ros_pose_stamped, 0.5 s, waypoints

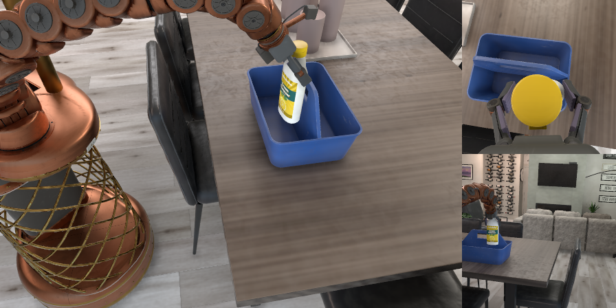R 670 456 270, 33 48 -81, 82 -58 0, 78. Camera 954 -223 753, -39 55 -74, 81 58 0
pose: {position: {x: 0.6698, y: 0.4557, z: 0.2696}, orientation: {x: -0.846, y: -0.437, z: -0.271, w: 0.143}}
gripper: {position: 0.0785}

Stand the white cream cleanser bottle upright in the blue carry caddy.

pose: {position: {x: 0.6706, y: 0.4572, z: 0.1767}, orientation: {x: -0.841, y: -0.446, z: -0.271, w: 0.143}}
gripper: {position: 0.0687}
